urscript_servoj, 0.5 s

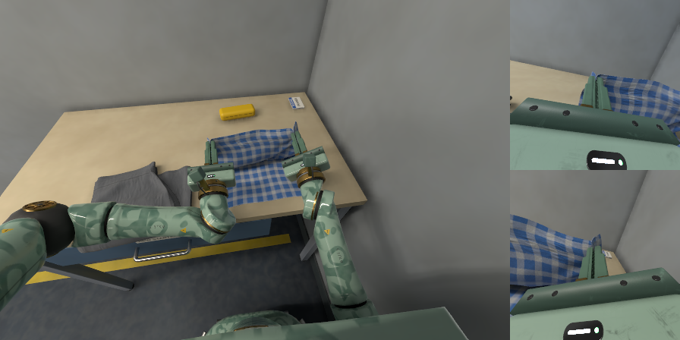R joints 4 -5 -8 111 152 11 167, 568 -168 937, 99 5 13, -2 -88 48, 2. L joints 65 23 -101 105 -6 -117 142, 551 75 940, 99 6 14, 6 -100 0, 2. Torso joints 289. Base. Head -6 52. Camera 161 -7 1317, 62 -6 -78, -10 -100 0
servoj([0.0748, -0.0870, -0.1411, 1.9374, 2.6512, 0.1903, 2.9225]) # right
rq_move(250) # right
servoj([1.1364, 0.4079, -1.7676, 1.8403, -0.1059, -2.0348, 2.4704]) # left
rq_move(250) # left
set_torso([0.289])
set_base([0.000, 0.000, 0.0000])
set_head([-0.0997, 0.9022])

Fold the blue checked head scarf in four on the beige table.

servoj([0.0462, -0.0426, -0.1701, 1.9839, 2.6504, 0.3223, 2.8935]) # right
rq_move(255) # right
servoj([1.1214, 0.4151, -1.7635, 1.8851, -0.0198, -2.0548, 2.4553]) # left
rq_move(255) # left
set_base([0.000, 0.000, -0.0001])
